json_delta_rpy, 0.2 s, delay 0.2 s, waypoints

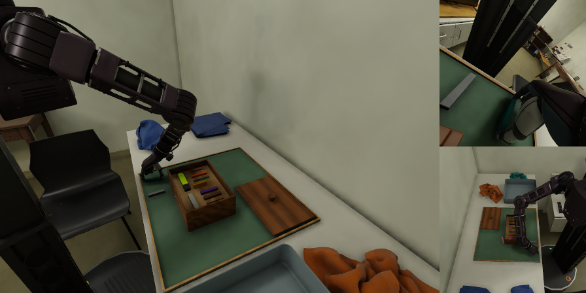R 296 -29 21, 0 0 -100, -80 60 0, 40, tips 12 3 105, 13 75 106, 5 37 56, -8 34 50, -18 33 45. Base. Camera -45 -729 573, 64 59 -49, 66 -75 -3

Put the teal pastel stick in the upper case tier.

{"arm": {"position": {"x": 0.3, "y": -1.0, "z": 15.1}, "rotation": {"roll": -0.2, "pitch": 0.1, "yaw": 0.3}, "grip": 0.31, "thumb": {"thumb_x": 2.0, "thumb_y": 15.0, "thumb_z": 0.0}, "index": {"index_x": 0.7, "index_y": -14.3, "index_z": -0.1}, "middle": {"middle_x": 0.0, "middle_y": 0.0, "middle_z": -2.8}, "ring": {"ring_x": 0.0, "ring_y": 0.9, "ring_z": -2.7}, "little": {"little_x": 0.0, "little_y": 1.0, "little_z": -1.6}}, "base": {"forward": 0.4, "left": -0.2, "turn_left": 0.0}}
